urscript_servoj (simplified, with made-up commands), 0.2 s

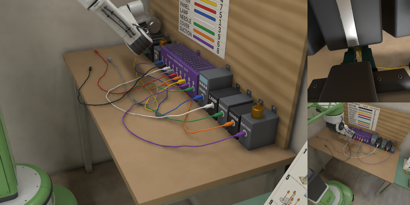R joints 5 41 -84 101 31 -101 85, 724 337 905, 19 1 -98, 1 -100 -1, 16. Torso joints 551. Base. Camera 121 -1336 1553, 32 82 -48, 93 -37 -2
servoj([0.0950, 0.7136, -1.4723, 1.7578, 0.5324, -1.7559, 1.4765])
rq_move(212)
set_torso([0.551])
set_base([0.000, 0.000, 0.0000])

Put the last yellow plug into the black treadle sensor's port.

servoj([0.0977, 0.7116, -1.4734, 1.7635, 0.5312, -1.7600, 1.4775])
rq_move(182)
set_base([0.000, 0.000, 0.0001])
